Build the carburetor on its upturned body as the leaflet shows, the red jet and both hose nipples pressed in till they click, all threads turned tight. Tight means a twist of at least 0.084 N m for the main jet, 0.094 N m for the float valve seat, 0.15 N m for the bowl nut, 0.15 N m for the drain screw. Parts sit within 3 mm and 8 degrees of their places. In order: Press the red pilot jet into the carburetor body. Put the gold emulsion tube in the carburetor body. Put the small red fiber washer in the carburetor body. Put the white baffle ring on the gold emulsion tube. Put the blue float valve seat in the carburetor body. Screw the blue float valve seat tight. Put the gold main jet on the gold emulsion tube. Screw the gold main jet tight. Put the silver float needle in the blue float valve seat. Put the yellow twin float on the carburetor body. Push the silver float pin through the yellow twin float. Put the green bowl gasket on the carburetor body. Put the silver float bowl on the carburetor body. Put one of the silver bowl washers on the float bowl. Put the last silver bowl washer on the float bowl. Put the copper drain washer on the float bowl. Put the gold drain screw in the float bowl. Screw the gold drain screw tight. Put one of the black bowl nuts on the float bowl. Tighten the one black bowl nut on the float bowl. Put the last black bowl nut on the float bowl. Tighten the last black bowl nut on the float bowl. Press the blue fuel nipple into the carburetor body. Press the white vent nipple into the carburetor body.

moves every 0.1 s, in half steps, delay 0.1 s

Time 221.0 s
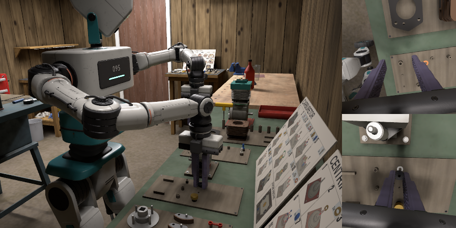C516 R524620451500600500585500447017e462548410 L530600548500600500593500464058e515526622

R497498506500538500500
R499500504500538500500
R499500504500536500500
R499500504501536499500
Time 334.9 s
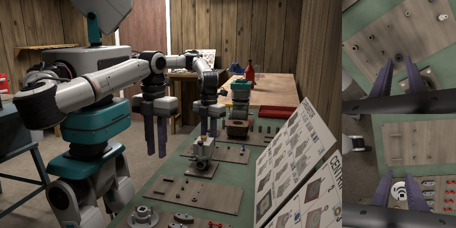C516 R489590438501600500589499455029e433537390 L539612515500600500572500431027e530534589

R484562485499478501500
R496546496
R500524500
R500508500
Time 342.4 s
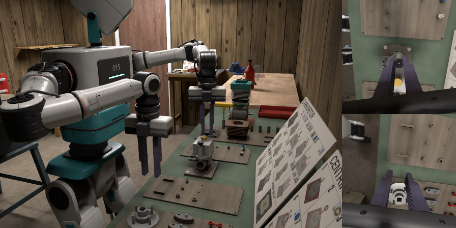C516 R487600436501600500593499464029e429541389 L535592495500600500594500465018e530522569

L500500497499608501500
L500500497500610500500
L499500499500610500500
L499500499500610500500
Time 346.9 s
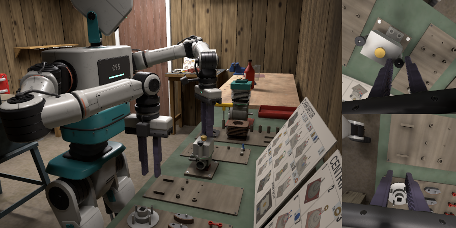C516 R487600436501600500593499464029e429541389 L535592494500600500451500587028e529515569

L500500500500390500500
L500500500500398500484
L500500500500436500500
L500500500501476501500
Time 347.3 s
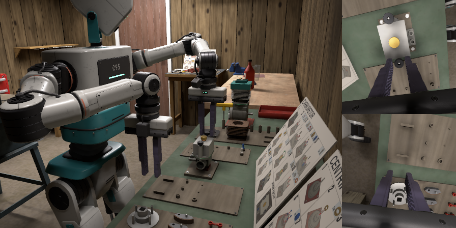C516 R487600436500600500593499464029e429541389 L535592494500600500404500528028e529513569

hold
L500500500500500500500
hold
hold
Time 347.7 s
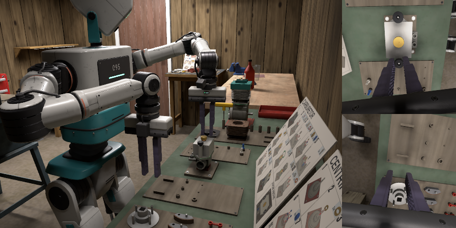C516 R487600436501600500593499464029e429541389 L535592494500600500403500524019e528513568

L500500500500500500490
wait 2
L500500500500546500500
L500500500500592500500
L500500500500608500500
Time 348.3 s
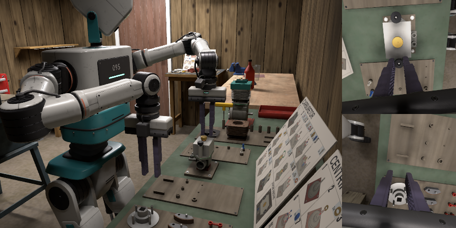C516 R487600436501600500593499464029e429541389 L535592494500600500411500546018e529514569

L500500500500608500500
L500500500500610500500
L500500500500610500500
L500500500500610500500e501506501
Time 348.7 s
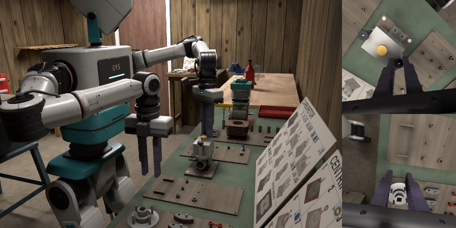C516 R487600436501600500593499464029e429541389 L535592494500600500473500596018e530518569

L500500500500610500500
L500500500500610500500
L501500499500608500500
L501500499500608500500
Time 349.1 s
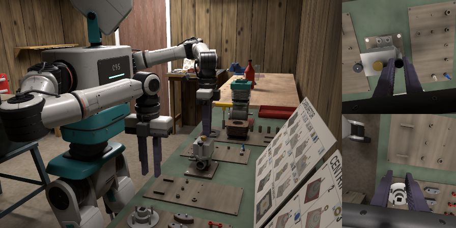C516 R487600436501600500593499464029e429541389 L535592495500600500553500585018e530520569

L501500499500610500500
L500500500500610500500
L500500500500610500500
L500500500500610500500e500500500
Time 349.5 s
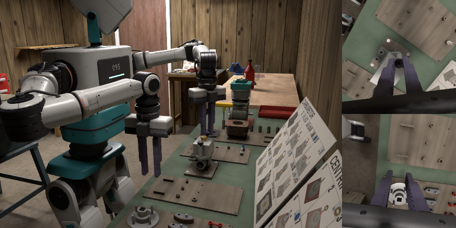C516 R487600436500600500593499464029e429541389 L535592495500600500598500519018e530522569

L501500499500610500500
L500500497500610500500
L499500499500610500500
L499500499500610500500
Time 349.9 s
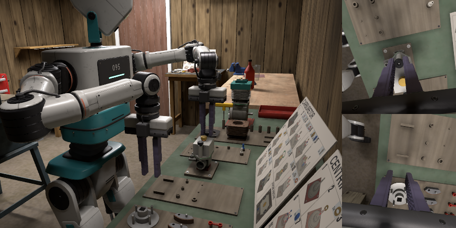C516 R487600436500600500593499464029e429541389 L535592495500600500580500440018e531523569

L500500500500610500500
L500500500500610500500
L499500499500610500500
L499500499500608500500
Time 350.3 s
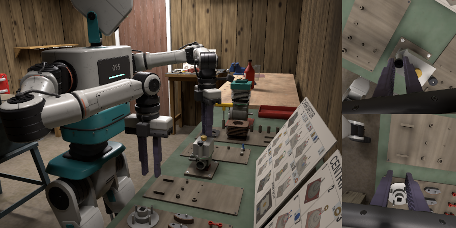C516 R487600436501600500593499464029e429541389 L535592495500600500510500401018e531525570

L499500499500608500500e500500500
L500500500500610500500
L500500500500610500500
L500500500500610500500
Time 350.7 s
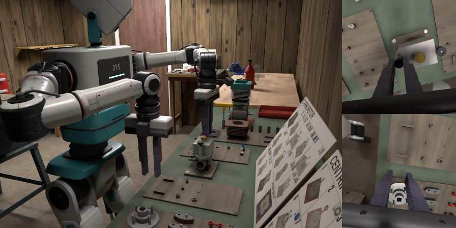C516 R487600436501600500593499464029e429541389 L535592494500600500434500425018e531526570

L500500500500602500500
L500500500500564500500
hold
L500500500500504500500
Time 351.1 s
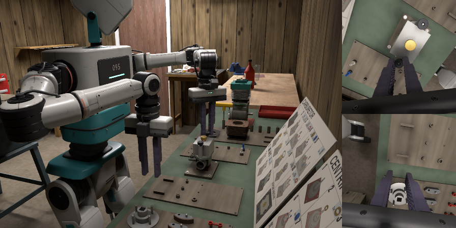C516 R487600436501600500593499464029e429541389 L535592494500600500403500475018e531527570

hold
hold
L500500500500498500510
L500500500500490500500
L500500500500452500500
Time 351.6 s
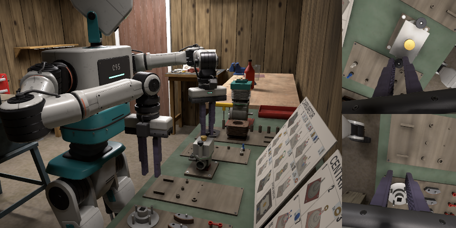C516 R487600436501600500593499464029e429541389 L535592494500600500403500474018e531527570

L500500500500412500500
L500500500500394500500e499486499
L500498500500392500500
L500498500500392500500
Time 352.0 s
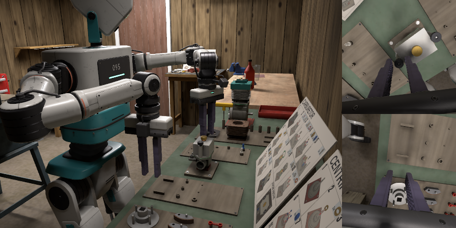C516 R487601436500600500593500464029e429541389 L535592494500600500438500421028e531525569

L500500500500390500500
L500502500500390500500
L500500500500390500500
L500500500499392501500
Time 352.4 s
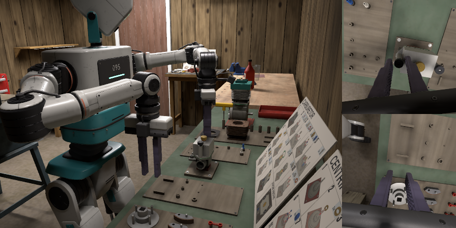C516 R487600436501600500593499464029e429541389 L535592494500600500516500401028e531524569

L500500500499392501500
L500500500500390500500
L500500500500390500500e499488499
L500500500500392500500
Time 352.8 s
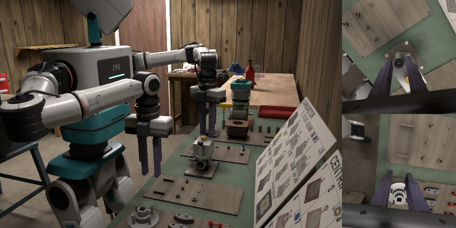C516 R487600436501600500593499464029e429541389 L535592494500600500583500445028e531523569

L500500500500392500500
L500500500500390500500
L500500500500390500500
L500500500500390500500
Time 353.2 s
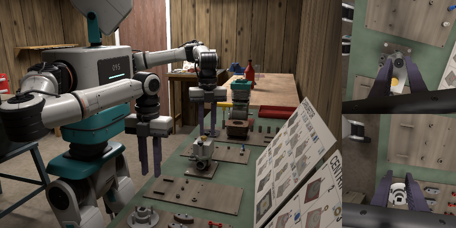C516 R487600436501600500593499464029e429541389 L535592494500600500597500524028e530521569

L500500500500392500500e497484500
L500500500500392500500
L499498499500390500500
L500500500500390500500
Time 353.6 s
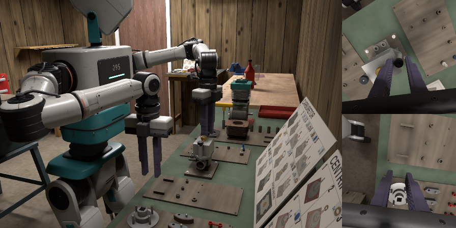C516 R487600436500600500593499464029e429541389 L535592494499600500549500587028e530519569

L500500500501392499500
L500500500501392499500
L500500500500390500500
L500500500500390500500
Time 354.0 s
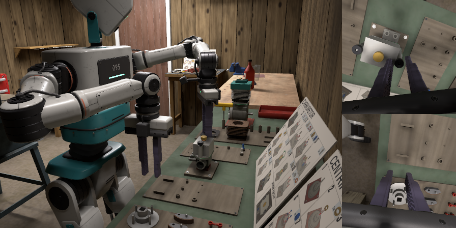C516 R487600436501600500593499464029e429541389 L535592494500600500469500595028e529517569

L500500500500390500500
L500500500500392500500e496482499
L500500500500400500483
L500500500500436500500
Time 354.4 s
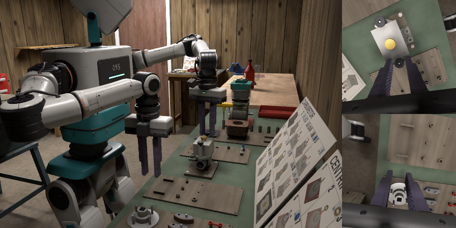C516 R487600436501600500593499464029e429541389 L535592494500600500409500542028e529514568

L500500500500474500500
hold
hold
hold
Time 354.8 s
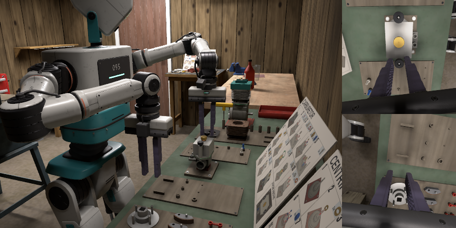C516 R487600436501600500593499464029e429541389 L535592494500600500403500523019e529513568

hold
hold
L500500500500546500490
L500500500500592500500
L500500500500608500500
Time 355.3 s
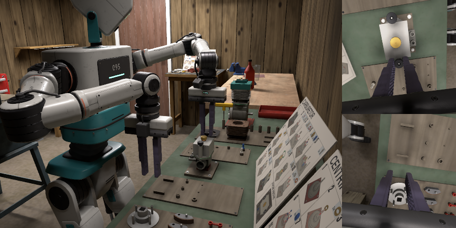C516 R487600436501600500593499464029e429541389 L535592494500600500416500554019e529515568

L500500500500610500500
L500500500500610500500
L500500500500610500500
L500500500500610500500
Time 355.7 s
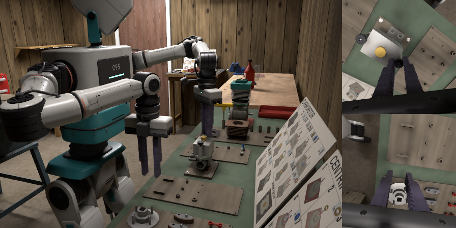C516 R487600436501600500593499464029e429541389 L535592494500600500483500599019e530518569

L501500499500610500500e501506501
L501500499500610500500
L501500499500610500500
L501500499500610500500
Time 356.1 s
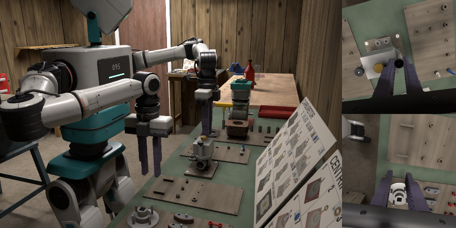C516 R487600436501600500593499464029e429541389 L535592495500600500561500579019e530520569

L501500499500610500500
L501500499500608500500
L501500499500608500500
L500500497500610500500
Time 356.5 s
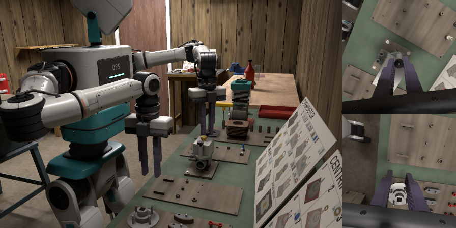C516 R487600436501600500593499464029e429541389 L535592495500600500600500509019e531522569

L500500497500610500500e500502500
L500500497500610500500
L500500497500610500500
L499500499500610500500
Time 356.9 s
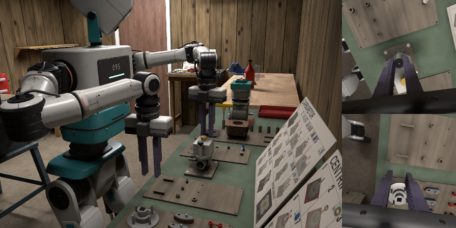C516 R487600436500600500593499464029e429541389 L535593495500600500574500432019e531523569

L499500499500610500500
L499500499500610500500
L499500499500610500500
L499500499500610500500
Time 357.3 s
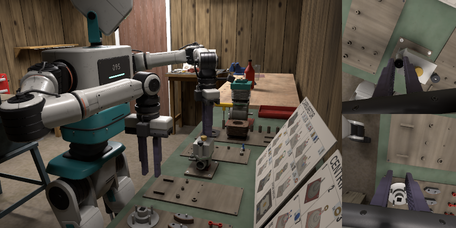C516 R487600436501600500593499464029e429541389 L535593495500600500500500400019e531525569

L499500499500610500500e500500500
L499500499500610500500
L499500499500610500500
L500500500500610500500
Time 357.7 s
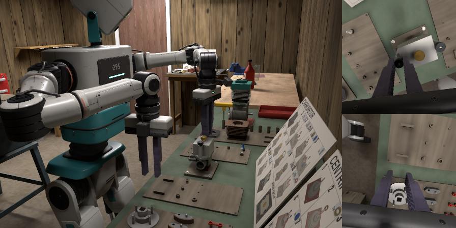C516 R487600436501600500593499464029e429541389 L535593494500600500426500433019e531526570

L500500500500602500500
L500500500500564500500
hold
hold
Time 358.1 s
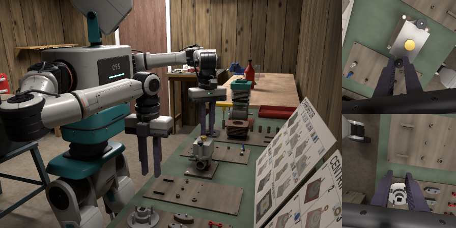C516 R487600436501600500593499464029e429541389 L535593494500600500403500475019e531527570

hold
L500500500500500500510
L500500500500490500500
L500500500500452500500
L500500500500412500500
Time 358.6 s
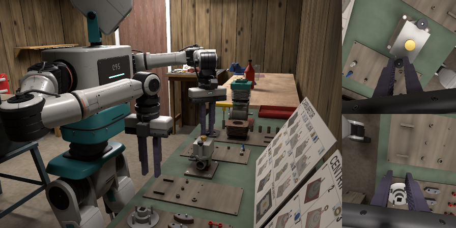C516 R487600436501600500593499464029e429541389 L535593494500600500408500461020e531527570

L500500500500394500500e499488499
L500500500500392500500
L500500500500392500500
L500500500500390500500
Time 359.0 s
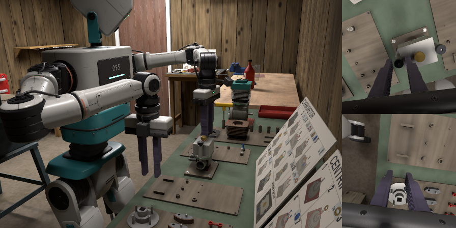C516 R487600436500600500593499464029e429541389 L535593494500600500465500407029e531525569

L500500500500390500500
L500500500499390501500
L500500500499390501500
L500500500500392500500
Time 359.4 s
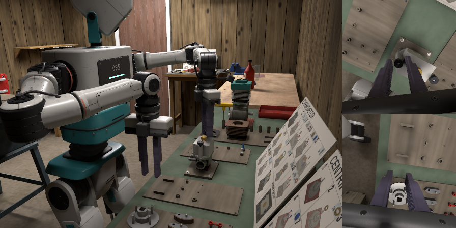C516 R487600436501600500593499464029e429541389 L535593494500600500545500411029e531525569

L500500500500392500500e499486499
L500500500500390500500
L500500500500390500500
L500500500500392500500
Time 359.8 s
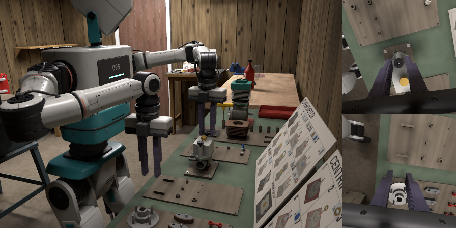C516 R487600436501600500593499464029e429541389 L535593494500600500596500473029e531522569

L500500500500392500500
L500500500500390500500
L500500500500390500500
L500500500500392500500
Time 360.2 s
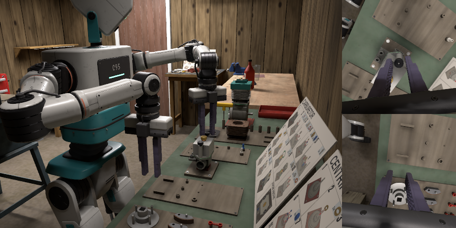C516 R487600436500600500593499464029e429541389 L535593494500600500585500552029e530521569

L500500500500392500500e497484500
L500500500500390500500
L500498500500390500500
L499500501500392500500
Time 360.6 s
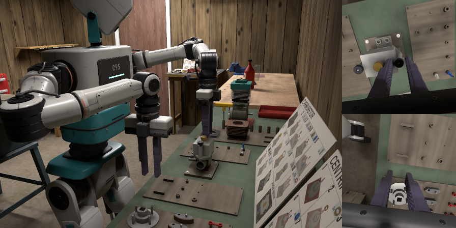C516 R487600436500600500593499464029e429541389 L535593494499600500520500598029e530519569

L500500500501392499500
L500500500501390499500
L500500500500390500500
L500500500500390500500
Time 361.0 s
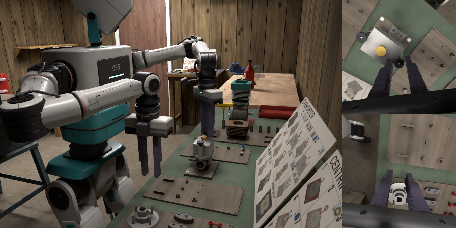C516 R487600436501600500593499464029e429541389 L535593494500600500442500581029e529517569

L500500500500390500500e496482496
L499500499500398500483
L500500500500436500500
L500500500500476500500
